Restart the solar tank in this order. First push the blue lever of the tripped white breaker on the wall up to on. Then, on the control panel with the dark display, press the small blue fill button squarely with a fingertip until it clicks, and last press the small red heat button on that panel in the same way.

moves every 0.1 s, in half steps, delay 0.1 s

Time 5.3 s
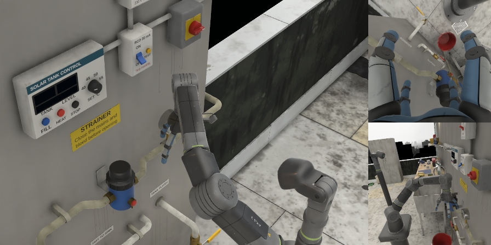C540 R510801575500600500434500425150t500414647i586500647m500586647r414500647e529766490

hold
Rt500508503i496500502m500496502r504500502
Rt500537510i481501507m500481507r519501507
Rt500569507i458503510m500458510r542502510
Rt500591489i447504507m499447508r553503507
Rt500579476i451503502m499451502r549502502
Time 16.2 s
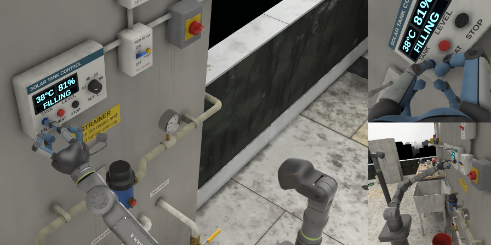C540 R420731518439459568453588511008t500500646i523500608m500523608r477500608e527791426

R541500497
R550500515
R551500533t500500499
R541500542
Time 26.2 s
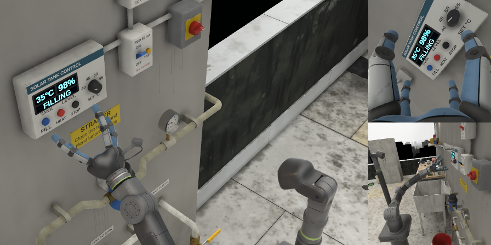C540 R443731514439459568453588511150t500414647i586500646m500585647r414500647e532806414

hold
hold
hold
hold
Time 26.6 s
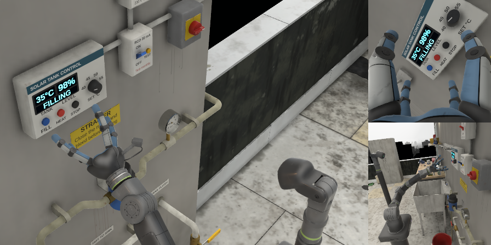C540 R443731514439459568453588511150t500414647i586500646m500585647r414500647e532806414

hold
hold
hold
hold
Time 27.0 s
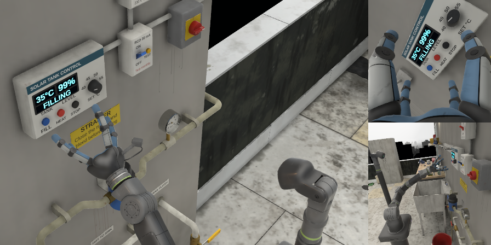C540 R443731514439459568453588511150t500414647i586500646m500585647r414500647e532806414

hold
hold
hold
hold
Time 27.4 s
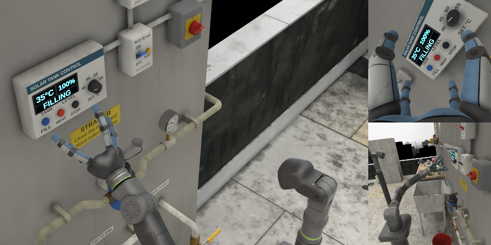C540 R443731514439459568453588511150t500414647i586500646m500585647r414500647e532806414

hold
hold
hold
hold
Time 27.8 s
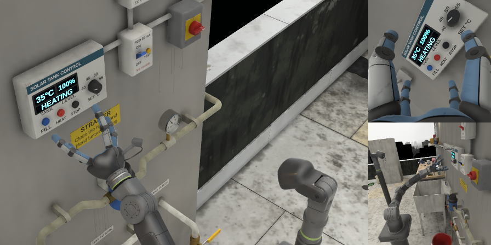C540 R443731514439459568453588511150t500414647i586500646m500585647r414500647e532806414

hold
hold
hold
hold
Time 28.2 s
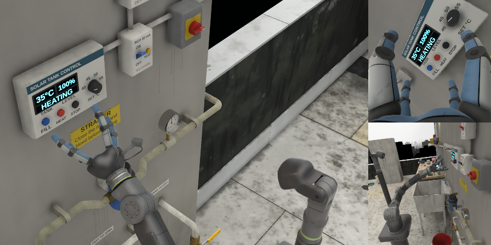C540 R443731514439459568453588511150t500414647i586500646m500585647r414500647e532806414

hold
hold
hold
hold
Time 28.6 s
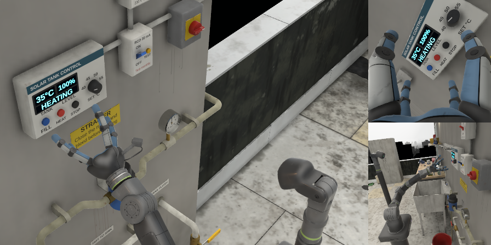C540 R443731514439459568453588511150t500414647i586500646m500585647r414500647e532806414

hold
hold
hold
hold
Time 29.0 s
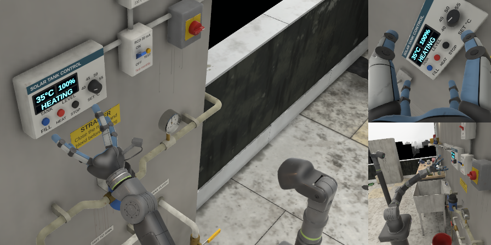C540 R443731514439459568453588511150t500414647i586500646m500585647r414500647e532806414

hold
hold
hold
hold
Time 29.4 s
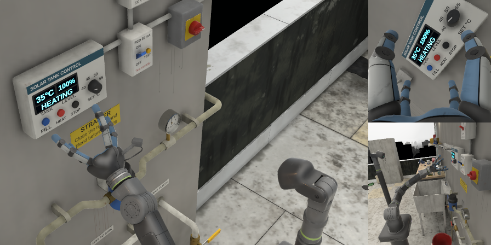C540 R443731514439459568453588511150t500414647i586500646m500585647r414500647e532806414

hold
hold
hold
hold
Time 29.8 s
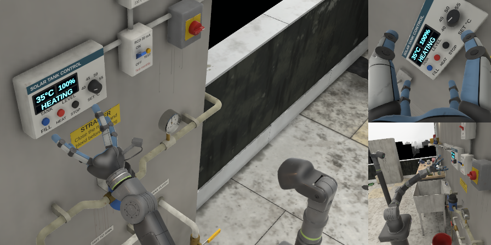C540 R443731514439459568453588511150t500414647i586500646m500585647r414500647e532806414

hold
hold
hold
hold
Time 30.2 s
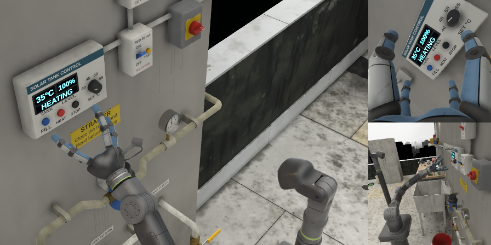C540 R443731514439459568453588511150t500414647i586500646m500585647r414500647e532806414

hold
hold
hold
hold
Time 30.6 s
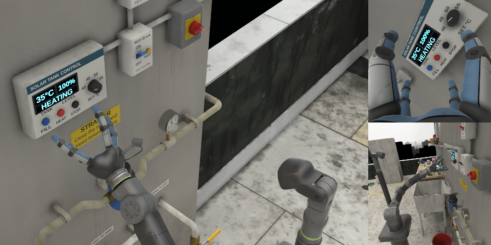C540 R443731514439459568453588511150t500414647i586500646m500585647r414500647e532806414

hold
hold
hold
hold
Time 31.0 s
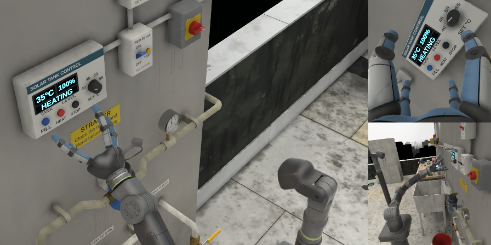C540 R443731514439459568453588511150t500414647i586500646m500585647r414500647e532806414

hold
hold
hold
hold
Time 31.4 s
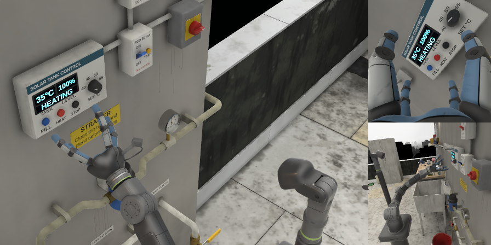C540 R443731514439459568453588511150t500414647i586500646m500585647r414500647e532806414

hold
hold
hold
hold
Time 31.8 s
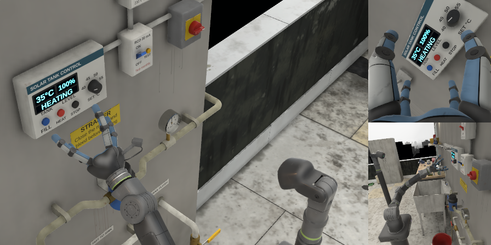C540 R443731514439459568453588511150t500414647i586500646m500585647r414500647e532806414

hold
hold
hold
hold
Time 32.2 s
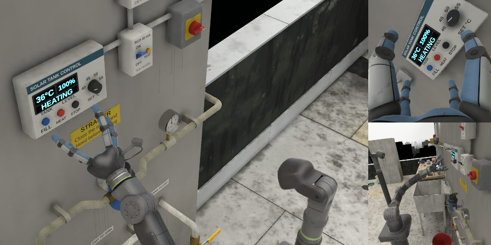C540 R443731514439459568453588511150t500414647i586500646m500585647r414500647e532806414

hold
hold
hold
hold
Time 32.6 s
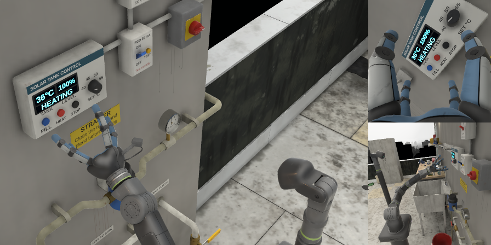C540 R443731514439459568453588511150t500414647i586500646m500585647r414500647e532806414

done
